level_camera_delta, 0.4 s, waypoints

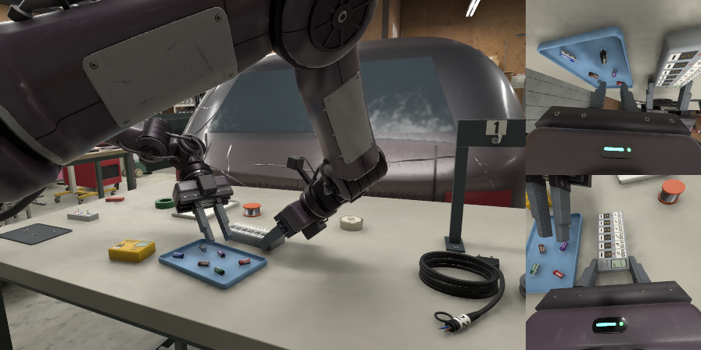R 15 255 646, -59 67 45, 60 0 80, 55. L -93 229 602, 37 71 -60, 85 0 53, 26. Camera 275, -1 19 98, 100 3 0

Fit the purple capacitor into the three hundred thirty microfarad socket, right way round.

R500501500500500500490 L509514499500501500474
